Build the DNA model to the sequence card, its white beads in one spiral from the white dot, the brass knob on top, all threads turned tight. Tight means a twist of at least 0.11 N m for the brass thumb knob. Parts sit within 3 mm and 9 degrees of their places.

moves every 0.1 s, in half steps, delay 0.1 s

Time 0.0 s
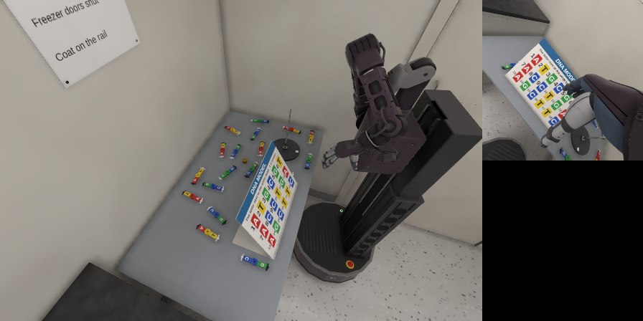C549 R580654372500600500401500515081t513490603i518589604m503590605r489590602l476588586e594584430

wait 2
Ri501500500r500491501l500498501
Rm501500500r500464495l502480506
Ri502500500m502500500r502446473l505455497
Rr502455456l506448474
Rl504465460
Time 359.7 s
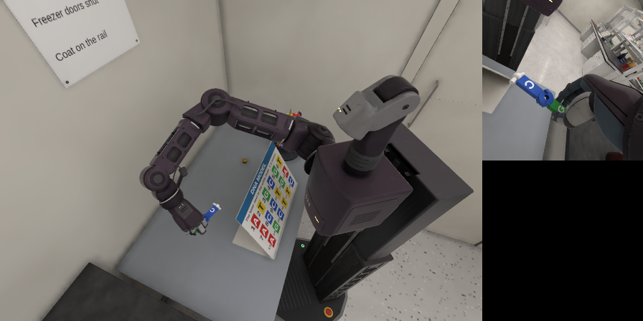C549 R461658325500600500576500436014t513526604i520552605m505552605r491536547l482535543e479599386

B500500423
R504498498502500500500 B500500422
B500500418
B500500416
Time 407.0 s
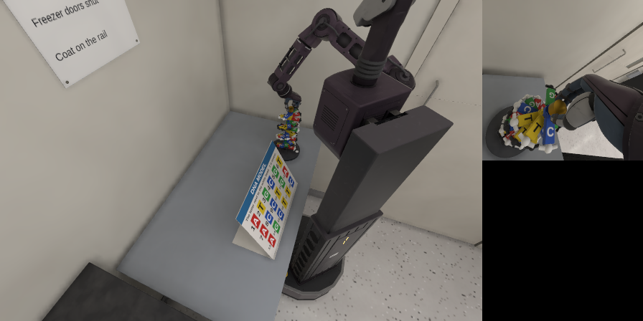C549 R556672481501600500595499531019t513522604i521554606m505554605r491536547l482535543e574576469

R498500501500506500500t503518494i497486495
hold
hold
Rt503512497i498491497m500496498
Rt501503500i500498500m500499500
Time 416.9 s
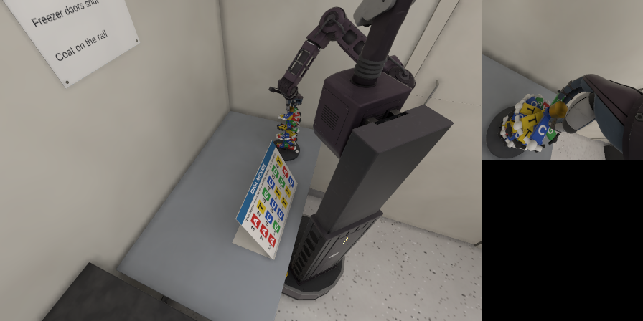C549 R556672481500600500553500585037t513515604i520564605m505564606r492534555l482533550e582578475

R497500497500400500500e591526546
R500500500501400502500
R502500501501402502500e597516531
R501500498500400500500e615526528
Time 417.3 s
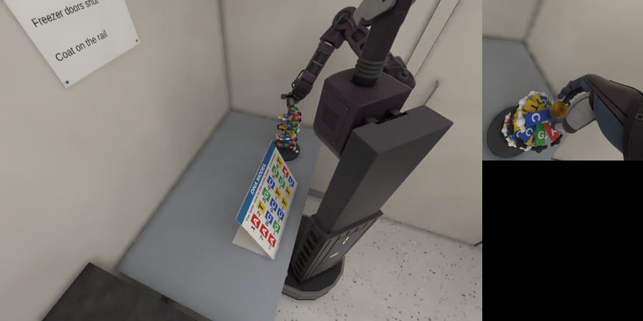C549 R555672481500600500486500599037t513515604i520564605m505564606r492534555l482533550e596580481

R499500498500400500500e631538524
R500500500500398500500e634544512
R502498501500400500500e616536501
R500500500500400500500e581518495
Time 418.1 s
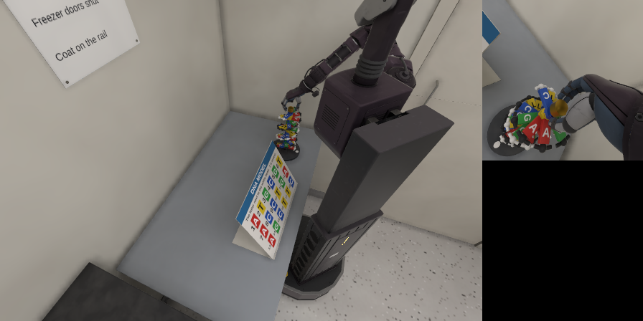C549 R556672481500600501400500508037t513515604i520564605m505564606r492534555l482533550e628585484

R498498499498474499500e484480497
R498496501501486502500e496494499
R500498500502494501500e498498499
Re498500499
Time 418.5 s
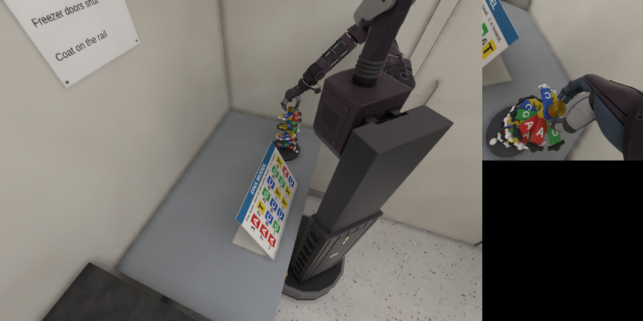C549 R556672481500600501400500492037t513515604i520564605m505564606r492534555l482533550e624580484

hold
R497500497
hold
hold
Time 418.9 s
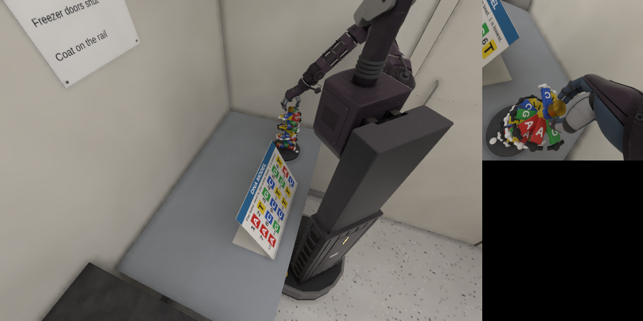C549 R555672481500600501400500492037t513515604i520564605m505564606r492534555l482533550e624580483

hold
Rt500505500i500495500m501494500e504502501
Re508508502
Rm500494500
Rt500504500i500495500m500494499
Rt500504500m500494500
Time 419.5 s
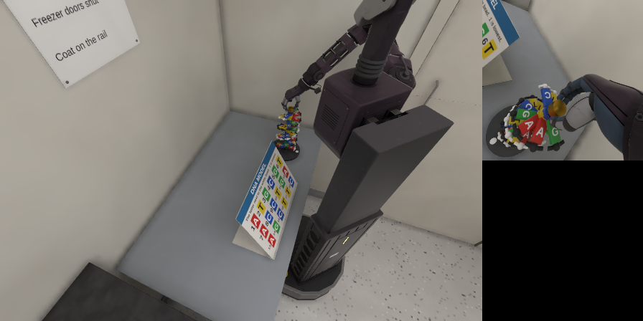C549 R556672481500600501400500492027t513519604i520559605m505558606r492534555l482533550e625581484

R499500496t500504500i500495500m500495500
Rt500502500i500499500m500499500
Rt501510498i500496499m500497498r500500499l500500499
Rt502516495i499494498m500493496r500500497l501500498
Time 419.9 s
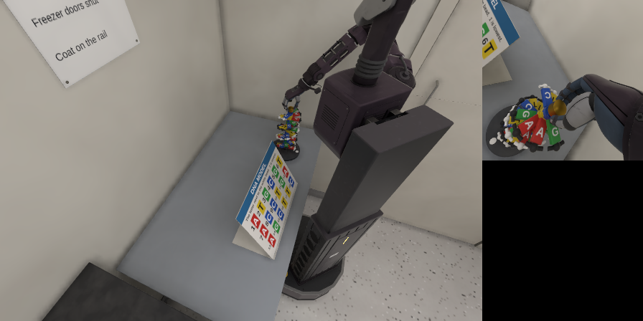C549 R555672481500600501400500492023t512520605i520556606m505554606r492534555l482533550e625581484

Rt502518494i499492497m499492496
R500500494498502499500t502518494i499491497m499490496l501500498
R500500494498508499500t502518495r500500498l500500498
R500502492498520499500r500500498
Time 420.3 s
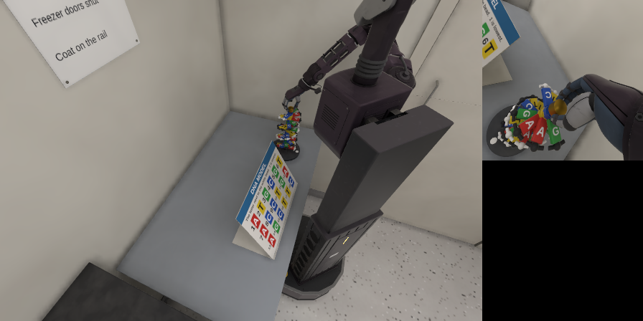C549 R556672481500600500400500493021t512522604i520555605m505554605r492534553l483533548e627583484

R500500494500538500500r500500498l500500498
R501500496500554500500
R501500498502568501500t505518495i498493498r500500498l500501498
R501500498502576501500
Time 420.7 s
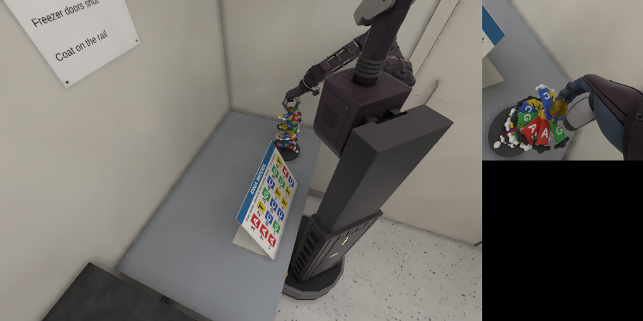C549 R556672481501600499401501514020t511522604i520555605m505555605r492534551l482533546e636595484

R499500498502580501500
R499500498500580500500t503517495i499491498r500501498l500501498e476544505
R499500498500580500500e455526510
R499500496500578500500e438502513
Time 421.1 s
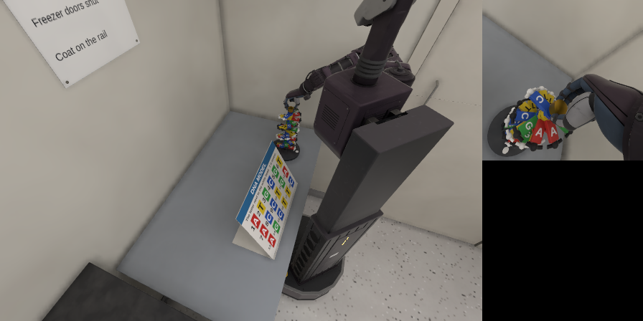C549 R556672481500600499422501562020t513522604i520556605m505555605r492534549l482534544e636607484

R497500495500578500500e414474514
R495500494501576498500t501517495r499501499l500501500
R497500495501578498500e366392500
R499500498502578499500e359388483
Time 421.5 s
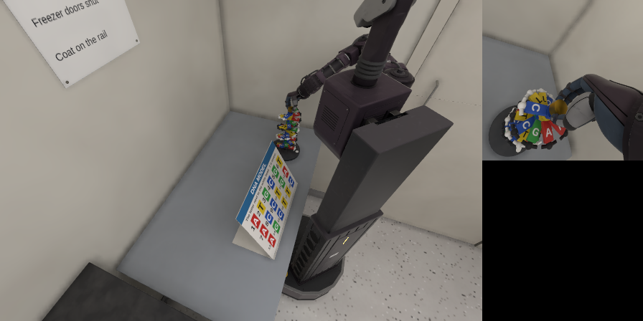C549 R556672481499600499464501593020t513522604i520555605m505555605r492535547l482535543e621603487

R499500498502578499500e377416472
R499500498501578498500e403450469
R499500498501580498500e415466469
R499500498501578498500e424472467
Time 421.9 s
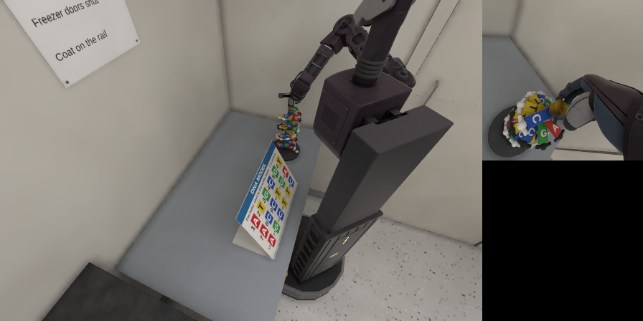C549 R556672481499600500516501599020t512522604i520555605m505555605r491535547l482535543e597586483

R499500498501578498500e431470465
R499500498501578498500e443480468
R499500498500578500500e459492477
R499500496498576499500e448478464
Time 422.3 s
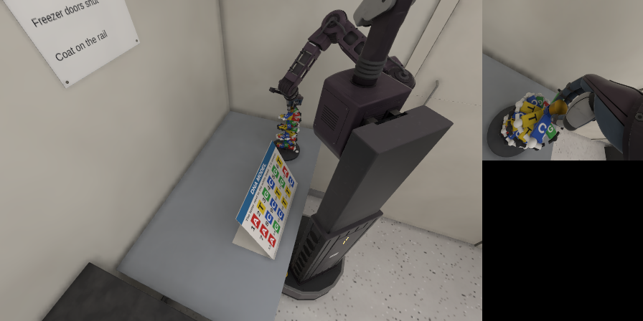C549 R556672481500600500565500576020t512522604i520555605m505555605r491535547l482535543e584580477

R499500496498576499500e434466447
R496498499499572498500e446480457
R496498501498548499500
hold
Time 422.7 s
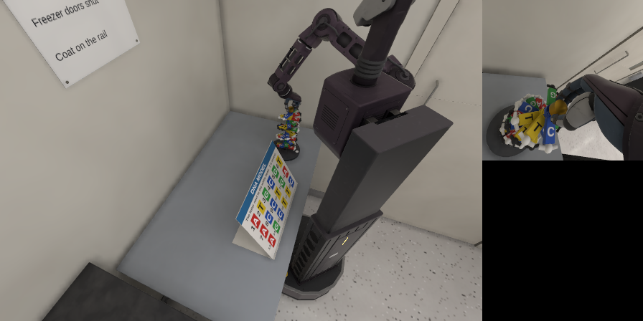C549 R556672481500600500594500534020t512522604i520555605m505555605r491535547l482535543e573576469

R498498499500504500500
R498498499t504517495m500489496r500501500
hold
hold
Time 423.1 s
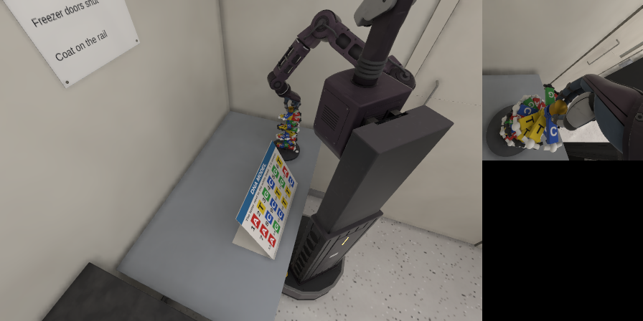C549 R556672481500600499597500524020t512523604i520555605m505555605r491536547l482535543e573577469

Rt502509498i499496499m500494498
Rt499500500i500499500m499500500r500499500
Rt499498500i500502500m500502500
R498500499t500496500i500504500m500504500
Rt500493500i500508500m501508500r500500501l500500501
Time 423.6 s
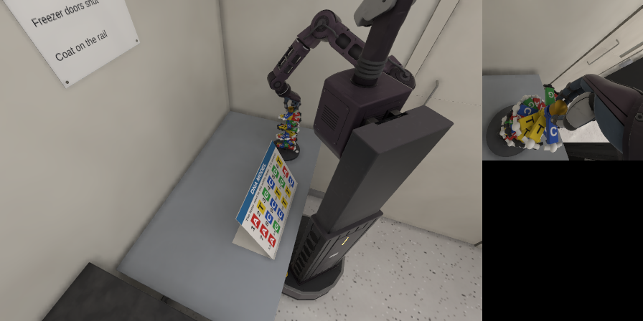C549 R556672481500600499597500524023t512521604i520556606m504556606r491535547l482535543e573577469

Rt501494500m501508499r500500503l500498504
Rt501496500i500504500m501505499r500499503l500499503
Rt501499500m500501500r500499506l501498504
Rr500499504l500500502
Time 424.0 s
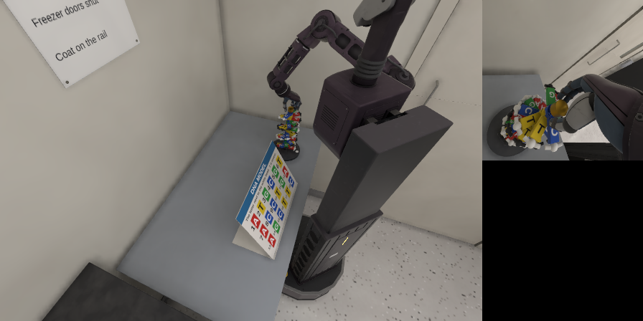C549 R555672481500600499597500525037t512515604i520564606m505564605r491535550l481534546e573577469

Rr500500503
R501498498500492500500r500500502l500500501
R501500496502480501500l500500501e504496501
R501500496502462501500e512496508
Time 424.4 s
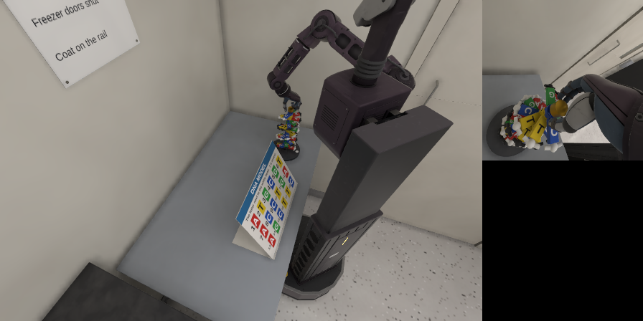C549 R555672481500600499596500527037t513515604i520563605m505564606r492534554l481534548e573577469

R501500496502444501500r500500501l501500501e526502518
R501498498500426500500e541512531
R499500498500414500500e550514536
R498500499499404502500e548504529
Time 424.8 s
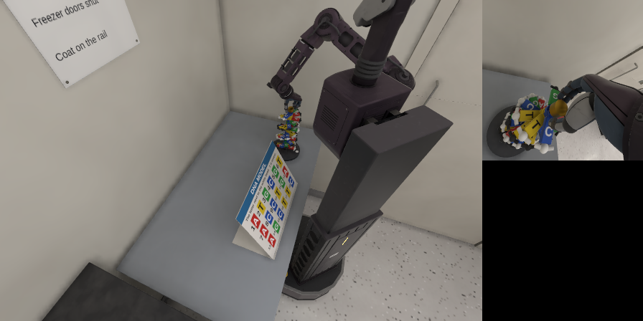C549 R556672481501600500581500559037t513515604i520563605m505564606r492534555l482534549e578577472

R498500499501402502500l500499501e546496522
R499498498499398502500e564508529
R499498496500398500500e590526541
R501498498501400502500
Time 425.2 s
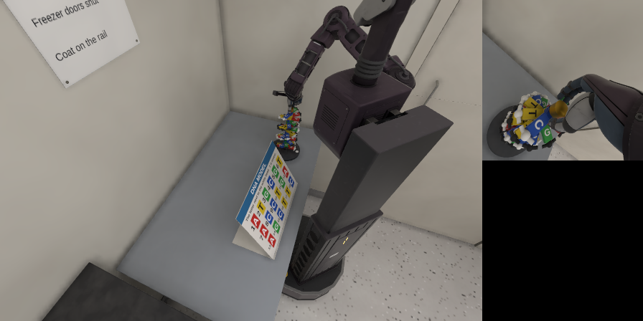C549 R555672481500600499526500597037t513515604i520563605m505564606r492534555l482533550e588578478

R500500500501400502500e602520530
R500500500500400500500e617530526
R499500498500400500500e629542521
R500500500499400502500e629542509
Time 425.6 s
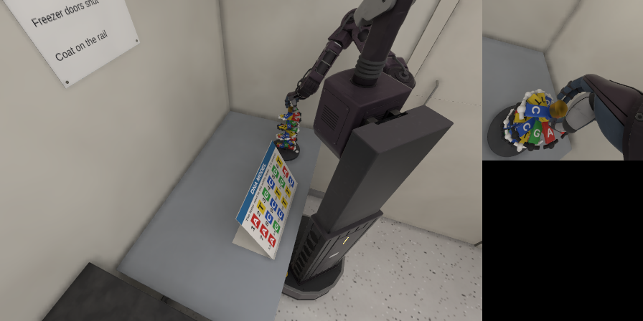C549 R555672481501600500458501591037t513515604i520563605m505564606r492534555l482533550e609583484

R500500500499400502500e611536499
R500500500499400502500e575514493
R499500498500398500500e529480492
R496500499499412502500
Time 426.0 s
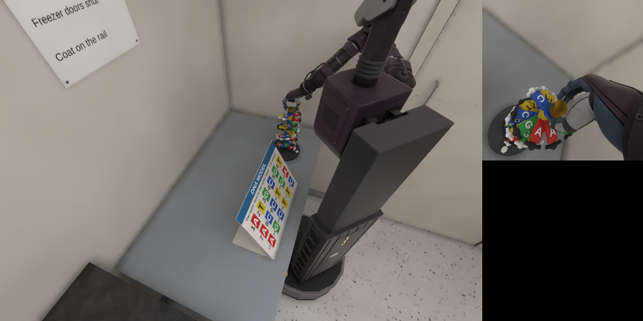C549 R556672481501600500410501543037t513515604i520563605m505564606r492534555l482533550e629589485

R495496503499442502500e462450493
R498498501498464499500e470466495
R498498499500476500500e486486498
R498498499499484502500e494496500
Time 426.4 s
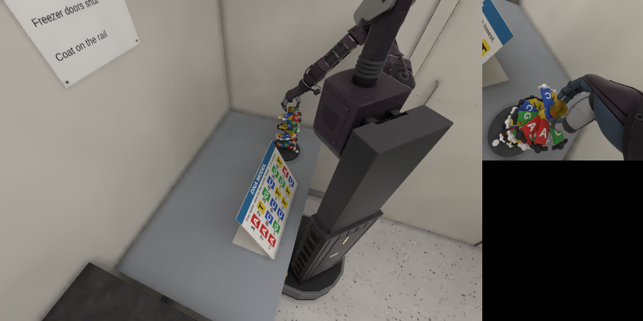C549 R556672481501600500400501498037t513515604i520563605m505564606r492534555l482533550e625581484

hold
R499500498500498500500
R499500498
hold
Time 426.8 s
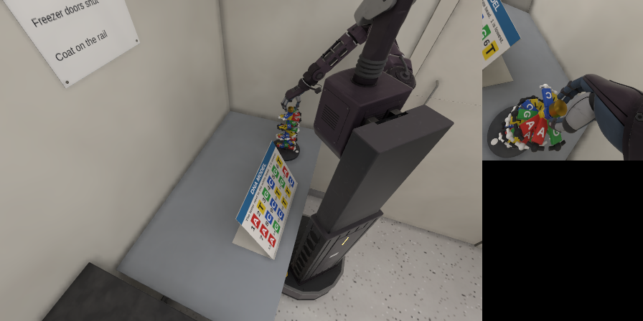C549 R556672481500600500400500491037t513515604i520563605m505564606r492534555l482533550e624580484

hold
Rt500505500i500495500m500494500
hold
Rt500505500i500494500m500494500
Rt500504500i500494500m500494500
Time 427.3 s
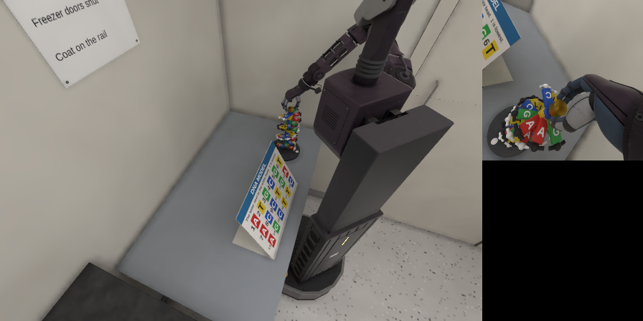C549 R556672481500600500400500491030t513518604i520560605m505560606r492534555l482533550e624580484

Rt500504500i500494500m500494500
Rt500504500i500499500m500494500
Rt500502499i499497499m500498499
Rt501509497i499494498m500496497r500500499l500500499
Rt501514496i499492497m500494496r500500497l501500498
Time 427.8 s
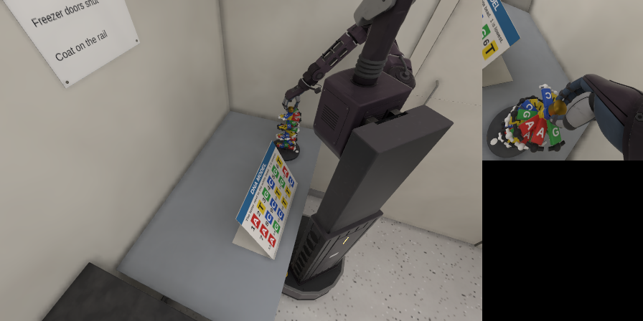C549 R556672481500600500400500491022t513521604i520556606m505555606r492534555l482533550e624580484

Rt501513497i499492498
R500500494l501500498
R498500491500506500500m500494498r500500498l501500498e536538504
R500500494500516500500t501513497i498492498m500493498r500500498e561568505
R501500496500532500500t502516496r500500498l500500498
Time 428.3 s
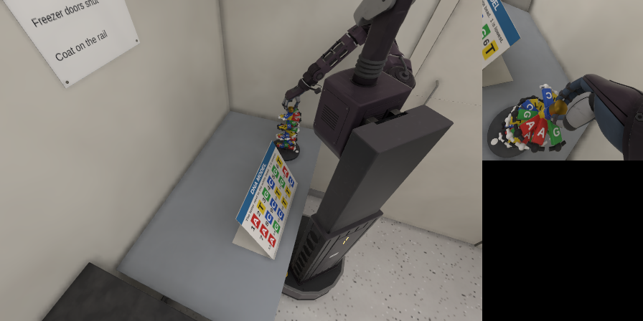C549 R555672481500600500400500492021t512522604i520555605m505555605r492534553l483533547e626583484

R501500496502550499500t503517495i498492498m500491497r500500498l500500498
R501500498502564499500r500500498
R501500498502574501500t505516495m500490496r500500498l500501498
R501500498501578502500i499490497r500501498
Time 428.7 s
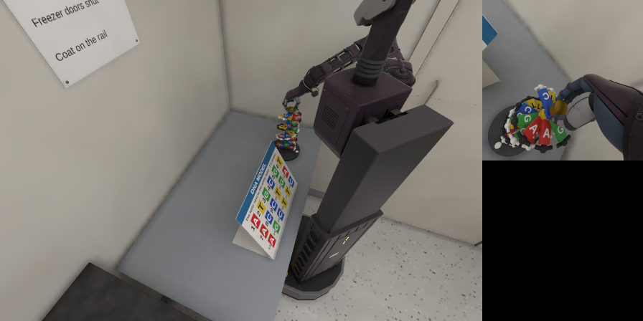C549 R556672481501600500403501522020t511523604i520555606m505555605r492534550l483533545e638599484

R499500498501580502500e480544504
R499500498500580500500e455524510
R497500497500578500500e435500514
R497500497500578500500t502515496r500501499l500501499e421484514
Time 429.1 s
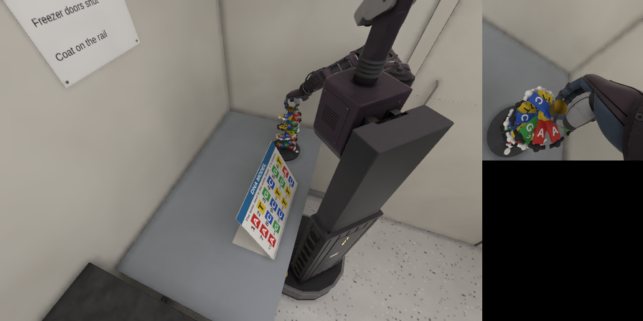C549 R556672481500600500428500569020t513523604i521555606m505555605r492535548l482534544e635608485

R497500495500576500500
R497500495501578498500
R497500495501578498500e357380489
R499498498503580497500e364398474
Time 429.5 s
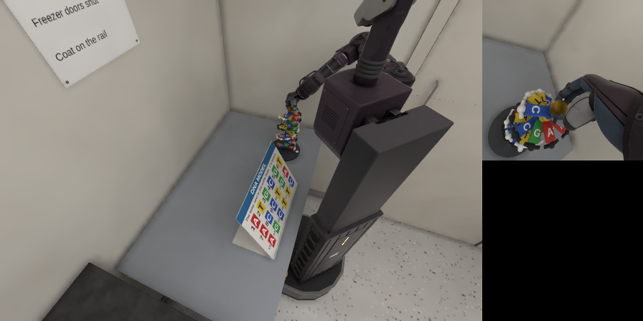C549 R556673481499600499472500596020t512523604i521555605m505555605r492535548l482535543e617600487

R499498498501578498500e394438469
R499498498501578498500e417462471
R499498498500578500500e427474470
R499500498501578498500t503517495m500492497r499501499e441484474
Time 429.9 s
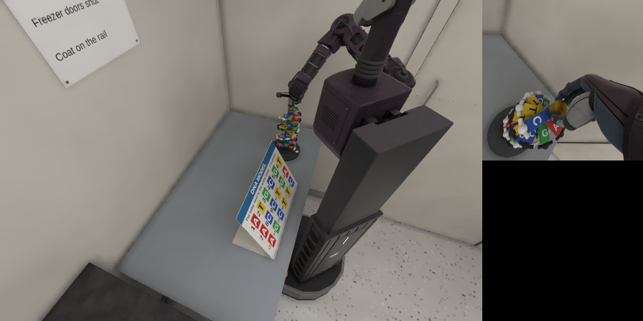C549 R556672481500600500525500597020t512522604i521555605m505554605r492535547l482535543e595585482

R497498497501578498500e449488476
R497498497501578498500e450484473
R499500496500578500500e436466456
R499500496500578500500e424454438
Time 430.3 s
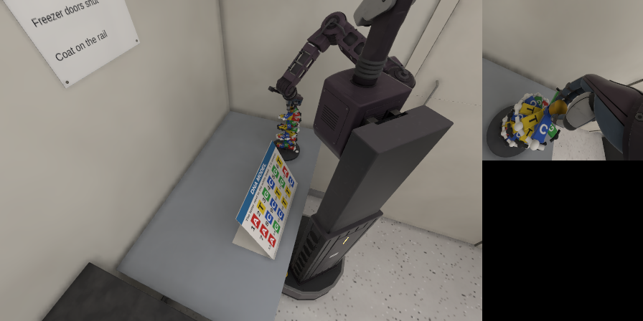C549 R556672481500600500571500571020t512522604i521555605m504554605r491536547l482535543e584582477

R496498499500578500500e436470448
R496496501498556499500
R496496501498526499500
R498498501
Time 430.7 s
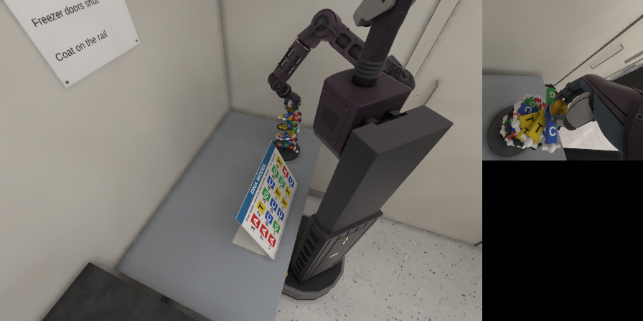C549 R556672481500600500596500528019t512523604i521555605m504555605r491536547l482535543e573576468

hold
hold
Rt503510497i498493498m500494498
Rt501502500i499498500m500498500
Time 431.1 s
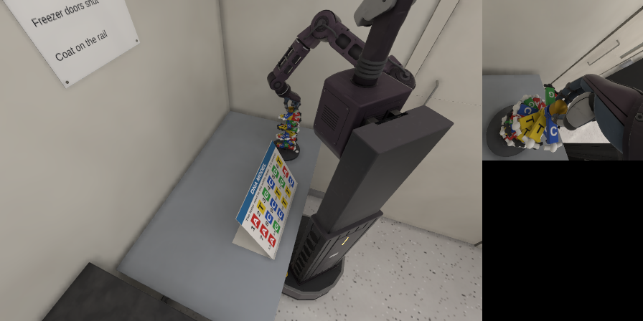C549 R556672481500600499597500525020t512523604i521556606m504555606r491536547l482535543e573577469

R498498499t500498500i500502500m500501500
Rt500497500i500504500m500504500
Rt500494500i500507500m500507500r500500501l500500501
Rt501493500i499508499m501508499r500499504l500500502
Rt501495500i499505499r500499503l500499502
Rm501502499r500498505l501498505
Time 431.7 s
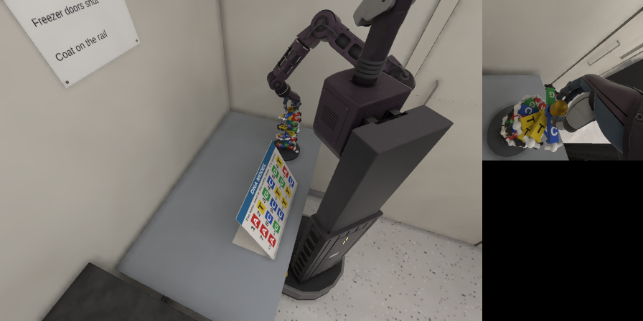C549 R555672481500600499597500526035t512516604i521563605m505563605r491535549l482535544e573577469

R501500498500496500500r500500503l500499503
R501500496502484501500i500499500m500499500r500501503
R501500496502468501500r500500502l500500501e507498504
R501498496502450501500r500500502l501499502e523500515
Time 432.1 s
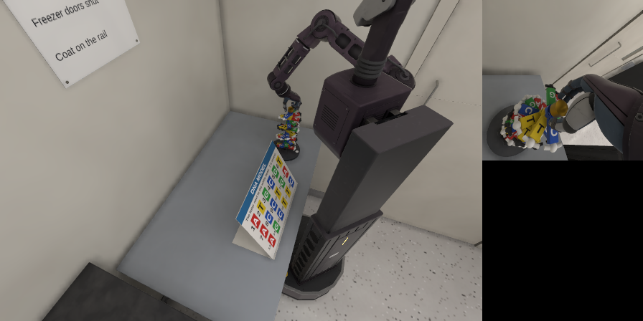C549 R555672481500600499596500530037t512515604i520564605m505564605r491535553l482533547e573576469

R501498498500434500500e538508528
R501500498500416500500r500500501l500500501e551516538
R500500500500406500500r500499501l500500501e547508531
R498500499501402502500e542494521
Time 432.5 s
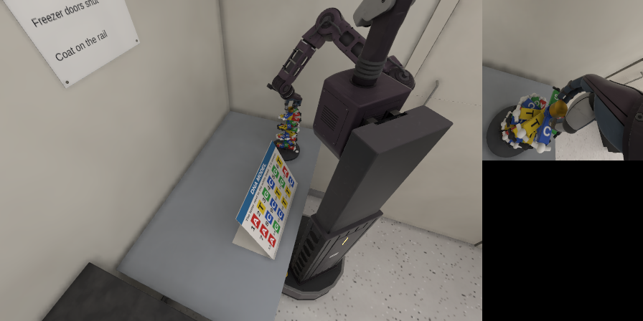C549 R556672481501600500574500568036t512515604i520563605m505564605r491535555l482532549e580578473

R497498497499400502500e559504528
R499498496500400500500e586524542
R501500498502400501500e594524540
R502500501501400502500e597516531
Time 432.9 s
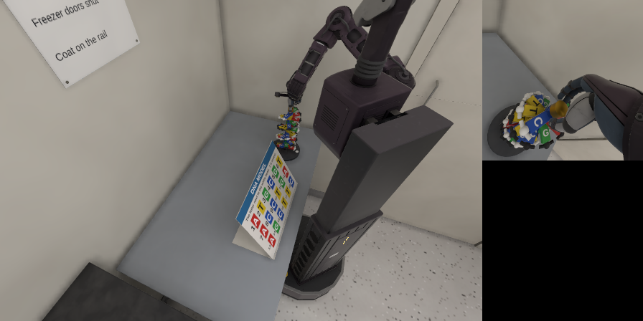C549 R555672481501600499514500599036t512515604i520563605m505564605r491534555l482532550e592579479

R499500498499400502500e611524527
R499500498500400500500e627536523
R500500500500400500500e628542513
R502500501500400500500e616538501
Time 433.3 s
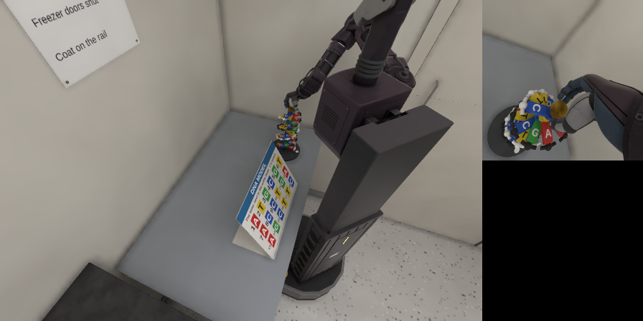C549 R555672481501600500447500585036t512515604i520563605m505564605r491534555l482532550e613584485

R500500500500400500500e587520494
R498500499498400501500e544492492
R496498499498408501500e494460492
R496498501499434502500
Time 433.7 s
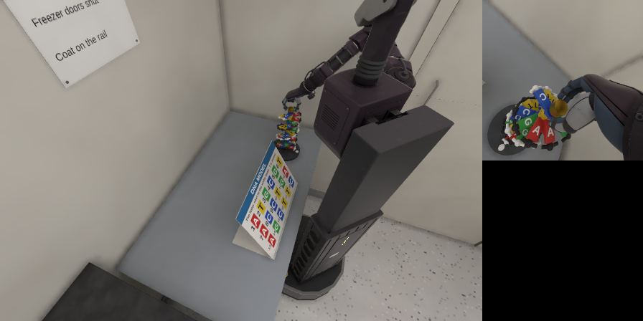C549 R556673480502600500405501531036t512515604i520563605m505564605r491534555l482532550e629588485

R498498501499458502500e466462494
R498498501500474500500e478482498
R498498501499482502500e492494500
hold
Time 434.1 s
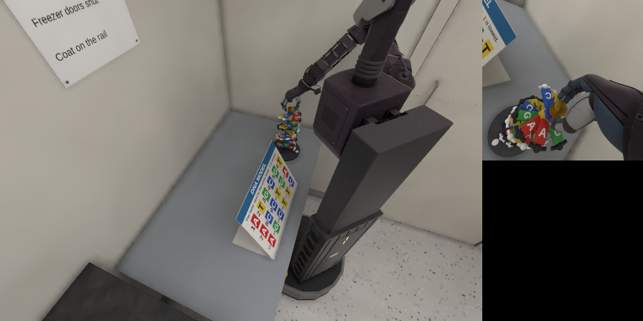C549 R555672481500600500400500495036t512515604i520563605m505564605r491534555l482532550e624580484

hold
hold
hold
hold
